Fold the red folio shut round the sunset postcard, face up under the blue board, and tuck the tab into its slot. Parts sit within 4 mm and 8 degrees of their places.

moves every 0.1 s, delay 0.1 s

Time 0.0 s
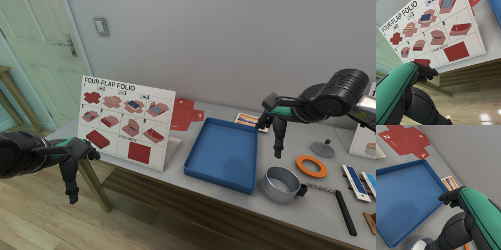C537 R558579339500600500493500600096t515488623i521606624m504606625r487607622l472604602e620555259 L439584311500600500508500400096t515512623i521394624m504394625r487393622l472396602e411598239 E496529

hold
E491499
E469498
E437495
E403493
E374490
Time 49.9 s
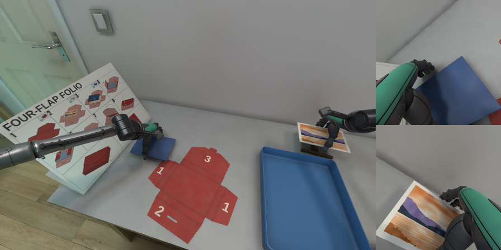C544 R627620358501600503537496593096t515478617i521607623m504613621r487606621l472603603e612574249 L462634362500600500475500403096t515525615i521381616m504380618r487380613l472384593e398560280 E504538

R447498490500501501500e498507493
R448497490500502501500
R449497488
R448497487499501500500
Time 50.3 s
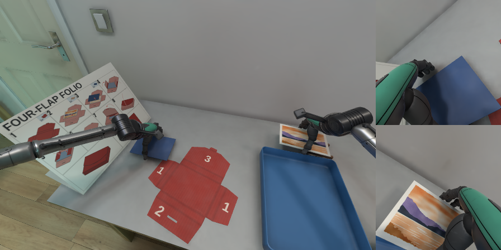C544 R606618354501600503539496592096t515478617i521607623m504613621r487606621l472603603e611577246 L462634361500600500474500403096t515525615i521381616m504380618r487380613l472384593e398560280 E504538

R449498486499501500500
R449499486500502500500
R450499484
R450500482500501501500
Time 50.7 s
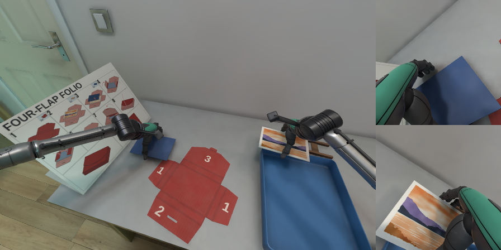C544 R585618348501600503541496591096t515478617i521607623m504613621r487606621l472603603e607582246 L462634362500600500475500403096t515525615i521381616m504380618r487380613l472384593e398560280 E504538

R451500481499501501500
R451500480499502500500e484512506
R451500480
R451500480500502500500
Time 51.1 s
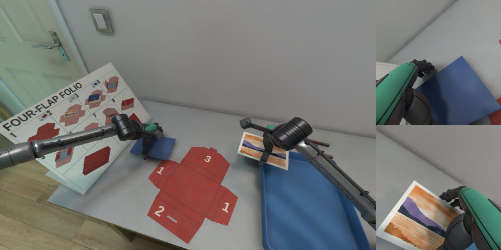C544 R565618341501600503543497590096t515478617i521607623m504613621r487606621l472603603e600587247 L462634362500600500475500403096t515525615i521381616m504380618r487380613l472384593e398560280 E504538

R451501480
R451501480499501500500
R451503481499501500500
R451504481500502500500e471511509
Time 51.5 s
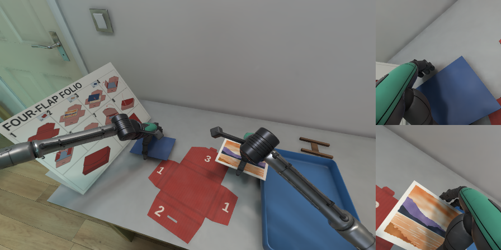C544 R545618332501600503545497589096t515478617i521607623m504613621r487606621l472603603e591593250 L462634361500600500475500403096t515525615i521381616m504380618r487380613l472384593e398560280 E504538

R451506480500502500500e470510508
R451507481e468510507
R452508481499501501500e466510505
R452509481499502501500e465508504
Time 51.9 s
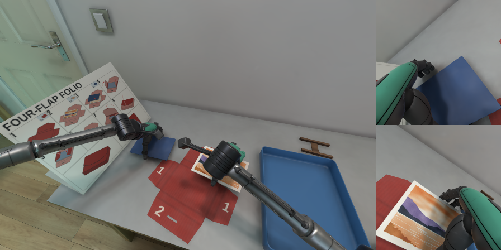C544 R525620324502600503548496588096t515478617i521607623m504613621r487606621l472603603e578598253 L462634361500600500475500403096t515525615i521381616m504380618r487380613l472384593e398560280 E504538

R452512482
R456514483500501500500
R472510489
hold
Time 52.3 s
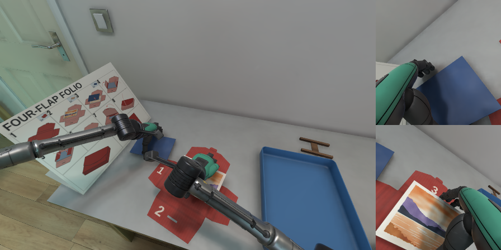C544 R506625317501600503550497587096t515478617i521607623m504613621r487606621l472603603e564601253 L462634362500600500475500403096t515525615i521381616m504380618r487380613l472384593e398560280 E504538

R499500500
R501500500
R501502500
R501511501500501500500t500502501r501498501
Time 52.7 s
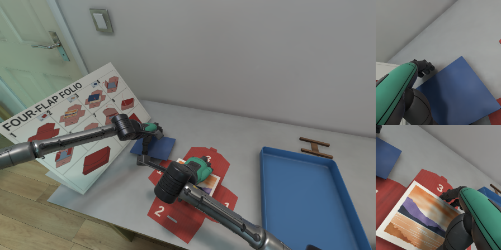C544 R503626316501600503550497587096t515478617i521607623m504613621r487606621l472603603e562601253 L462634361500600500475500403096t515525615i521381616m504380618r487380613l472384593e398560280 E504538

R501520502
R501521502500501500500
R501517502r500499500
R500509501
